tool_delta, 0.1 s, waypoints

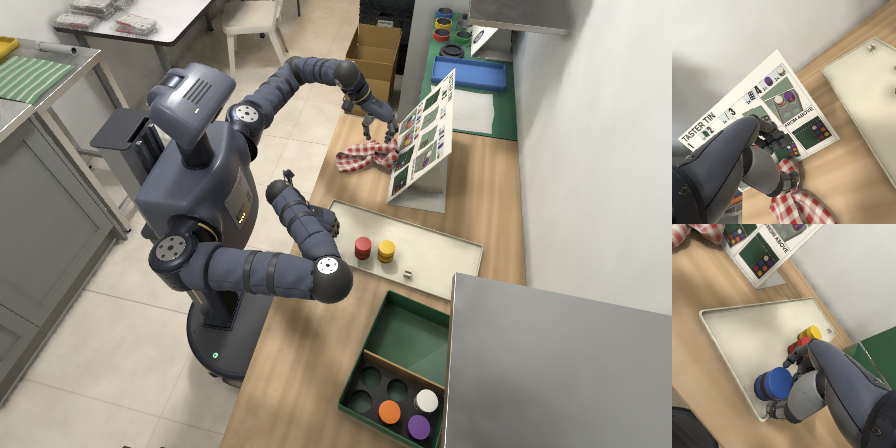R -39 940 650, 0 100 -7, 100 0 7, 38, tips 15 10 125, 15 83 126, 6 43 74, -10 41 66, -21 39 60. L 129 797 915, 0 100 0, -99 0 16, 40, tips 15 -19 124, 21 -74 125, 4 -75 125, -12 -75 122, -28 -77 109. Base. Camera 1002, 0 81 59, 100 0 0

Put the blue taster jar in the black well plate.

R500500500500500499496t500505500i500496500l500500499 L500500500500500500499t500500500i500500500m500501500r500500500l500500500 B500500500
